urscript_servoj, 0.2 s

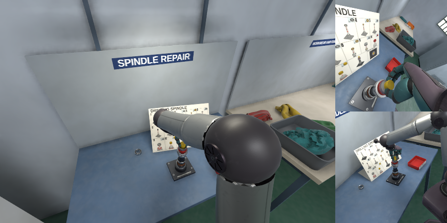R joints -31 21 -1 98 -39 69 111, 500 120 226, 0 0 -100, 43 -90 -1, 19, tips 15 28 124, 25 61 125, 6 62 125, -10 41 58, -21 41 53. Torso joints 663. Base. Camera 30 162 765, 81 7 -58, 8 -100 0
servoj([-0.5330, 0.3700, -0.0233, 1.7079, -0.6827, 1.2045, 1.9361])
rq_move(205)
set_thumb([0.015, 0.028, 0.124])
set_index([0.025, 0.061, 0.125])
set_middle([0.006, 0.062, 0.125])
set_ring([-0.010, 0.041, 0.058])
set_little([-0.021, 0.041, 0.053])
set_torso([0.663])
set_base([0.000, 0.000, 0.0000])

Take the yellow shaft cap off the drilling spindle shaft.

servoj([-0.5324, 0.3598, -0.0224, 1.7008, -0.6787, 1.2163, 1.9241])
rq_move(245)
set_thumb([0.018, 0.062, 0.110])
set_index([0.021, 0.044, 0.119])
set_middle([0.005, 0.045, 0.117])
set_ring([-0.010, 0.042, 0.056])
set_little([-0.021, 0.041, 0.051])
